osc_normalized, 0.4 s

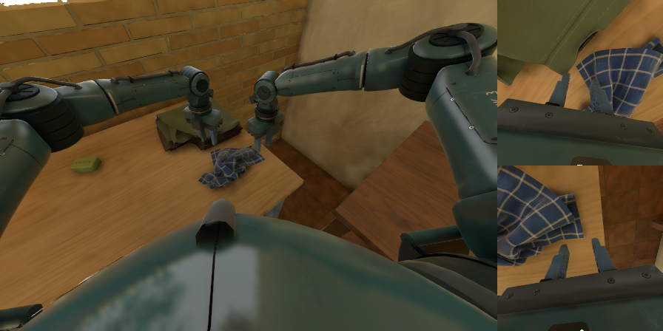R 511 -120 74, 0 0 -100, 51 -86 0, 40. L 567 70 76, 1 0 -100, -52 -85 -1, 35. Base. Head -8 52. Camera 104 -10 494, 61 -9 -79, -14 -99 0

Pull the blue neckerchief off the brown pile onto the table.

[-0.003, 0.001, -0.027, 0.001, 0.004, 0.007, 0.28, 0.000, 0.000, -0.025, 0.000, 0.000, 0.000, 0.37, 0.000, 0.000, 0.000, 0.000, 0.000]
